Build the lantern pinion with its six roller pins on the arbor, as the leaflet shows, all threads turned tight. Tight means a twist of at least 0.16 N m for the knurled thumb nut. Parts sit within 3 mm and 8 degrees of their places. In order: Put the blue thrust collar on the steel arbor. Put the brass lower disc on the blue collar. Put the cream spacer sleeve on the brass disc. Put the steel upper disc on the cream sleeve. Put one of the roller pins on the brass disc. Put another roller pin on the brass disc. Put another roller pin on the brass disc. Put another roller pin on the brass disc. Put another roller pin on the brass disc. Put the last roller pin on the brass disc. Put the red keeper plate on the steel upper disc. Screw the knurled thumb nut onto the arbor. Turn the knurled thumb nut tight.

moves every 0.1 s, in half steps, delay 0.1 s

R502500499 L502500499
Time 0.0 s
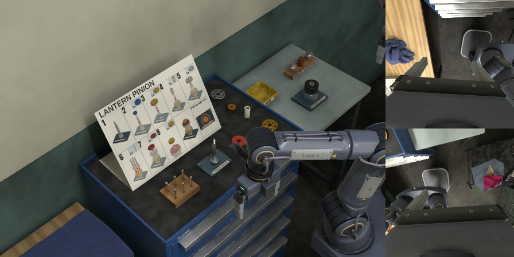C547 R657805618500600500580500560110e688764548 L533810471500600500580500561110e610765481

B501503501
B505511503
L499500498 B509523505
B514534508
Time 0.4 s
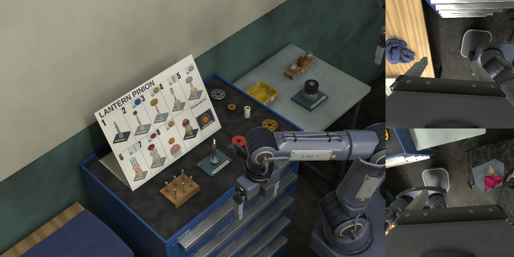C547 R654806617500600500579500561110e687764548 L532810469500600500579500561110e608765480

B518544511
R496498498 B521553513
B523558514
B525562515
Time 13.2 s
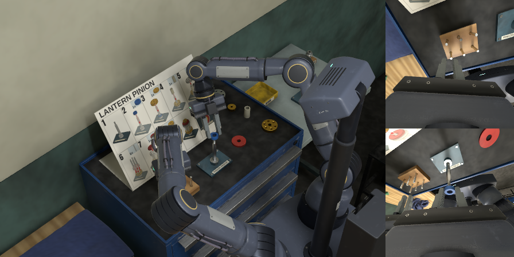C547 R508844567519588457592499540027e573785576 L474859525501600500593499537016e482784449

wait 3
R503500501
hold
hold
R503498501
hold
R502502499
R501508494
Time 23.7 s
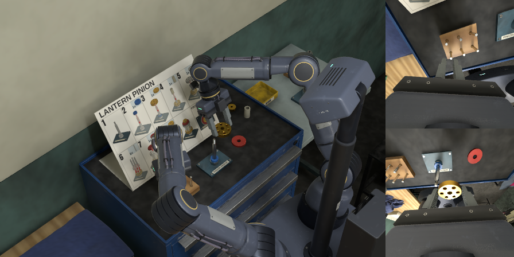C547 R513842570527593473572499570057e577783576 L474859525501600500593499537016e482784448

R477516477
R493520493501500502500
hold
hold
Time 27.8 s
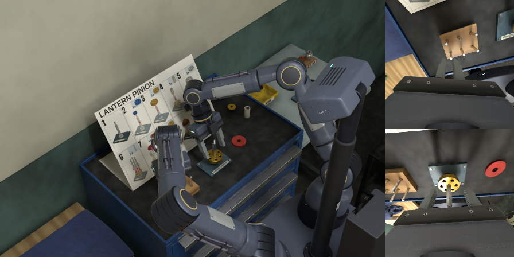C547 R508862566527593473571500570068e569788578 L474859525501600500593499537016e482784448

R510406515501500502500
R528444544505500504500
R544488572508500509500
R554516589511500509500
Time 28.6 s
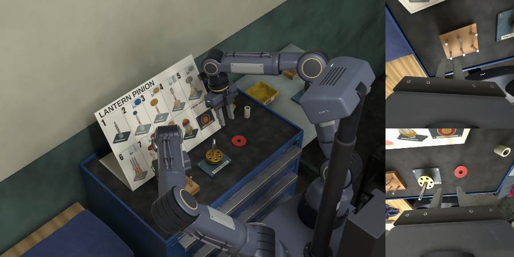C547 R521848589517597483572500570035e585781578 L474859525501600500593499537016e482784448

R551522589512500511500e548500513
R553522588512500511500e546502514
R554522589512502511500
R550524584512502511500
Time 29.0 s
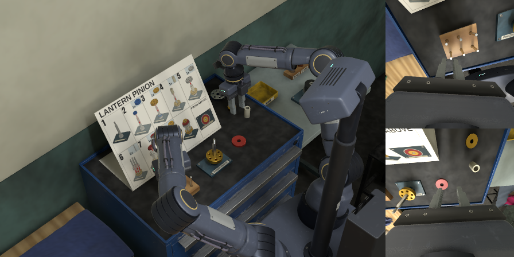C547 R531853608509599490572500570035e596780581 L474859525501600500593499537016e482784448

R545528576512500511500
R533534555511500509500
R519536531507500507500
R507524510
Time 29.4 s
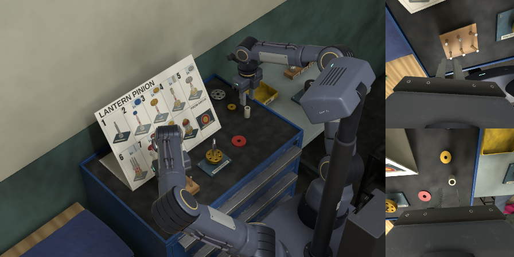C547 R540859623502600498572500569035e602781582 L474859525501600500593499537016e482784448

hold
hold
hold
hold
hold
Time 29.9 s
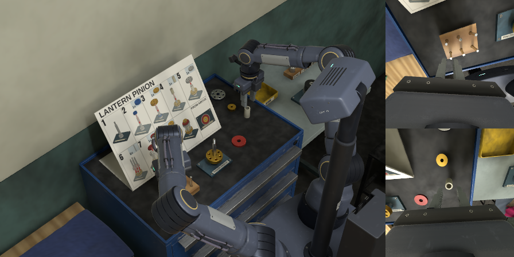C547 R541863625501600500572500569035e603781583 L474859525501600500593499537016e482784449

R501498497
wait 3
R501512497
R501526497
R501538497
R500540500
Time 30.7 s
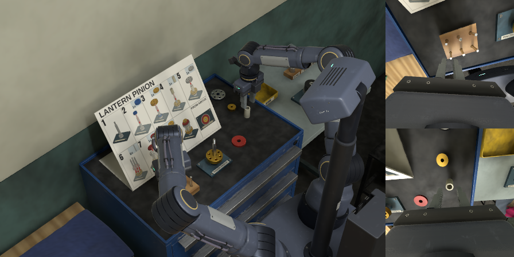C547 R540865624501600500572500569035e602781583 L474859525501600500593499537016e482784449

R499538498
R501530497
R501516497
R502504499
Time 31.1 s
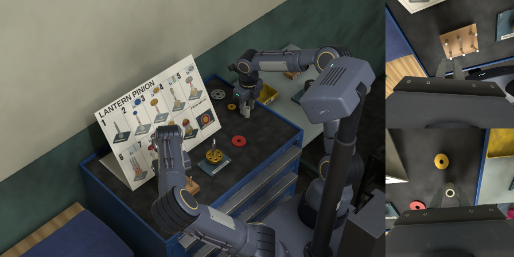C547 R540873624501600499572500569035e600783585 L474859525501600500593499537016e482784449

hold
hold
R502498499501500502465
hold
hold
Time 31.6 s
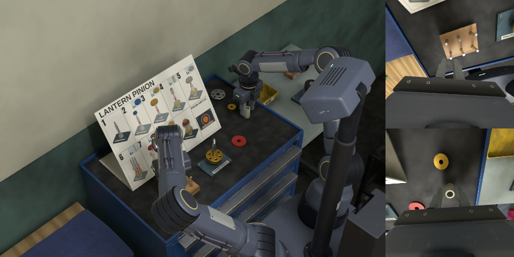C547 R540874624500600500572500569035e601783586 L474859525501600500593499537016e482784448

hold
hold
hold
hold
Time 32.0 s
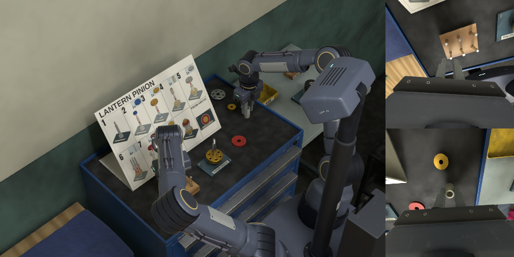C547 R540874624500600500572500569021e601783585 L474859525501600500593499537016e482784448

hold
R501478497
R498456494
R490434478
R479430459
R467436438
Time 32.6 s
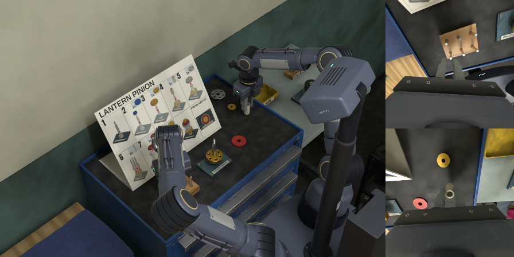C547 R539866623500600500572500569021e602781583 L474859525501600500593499537016e482784448

R460448423
R457456416
R456458414
R457460416
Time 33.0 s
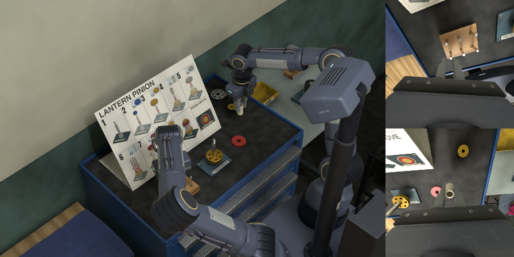C547 R531855608500600500572500569021e601777577 L474859525501600500593499537016e482784449

R457460416
R456458414
R457460416
R454458415500500500500e467500491
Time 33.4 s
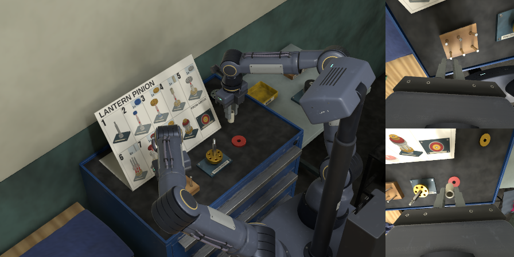C547 R522847591500600500572500569021e597775573 L474859525501600500593499537016e482784449

R454460415
R457462420
R461468422
R474494445
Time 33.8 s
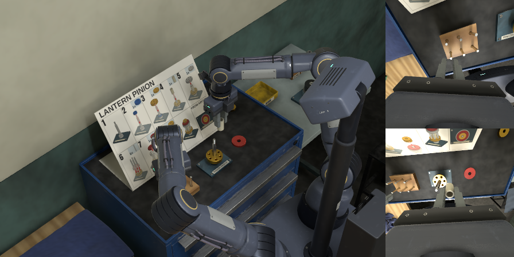C547 R512838574500600500572500569021e590775570 L474859525501600500593499537016e482784449

R486518469
R498520489
R501508497
hold
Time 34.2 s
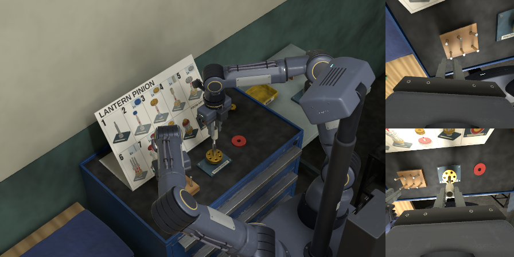C547 R508840566500600500572500569021e586775568 L474859525501600500593499537016e482784449

hold
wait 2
R504498502
hold
hold
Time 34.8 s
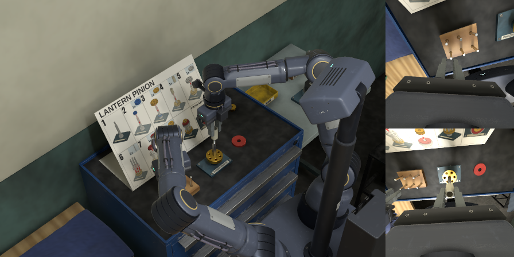C547 R508840566500600500572500569021e586775568 L474859525501600500593499537016e482784449

hold
R501508497
R501514497
R501520497
R502524499
